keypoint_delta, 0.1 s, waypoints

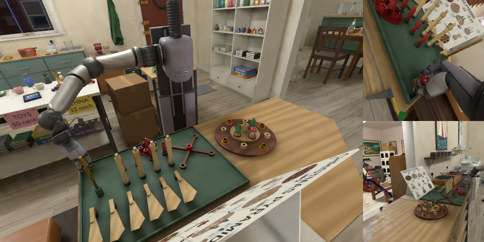R -382 458 442, 0 100 0, 78 0 -62, 19, tips 12 21 105, 18 53 106, 3 52 105, -11 46 103. Base. Camera 485, -4 54 84, 100 7 0

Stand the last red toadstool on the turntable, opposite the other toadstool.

R507484502512500491489500509t501508498i499495499m500500499r500500500 B500500500
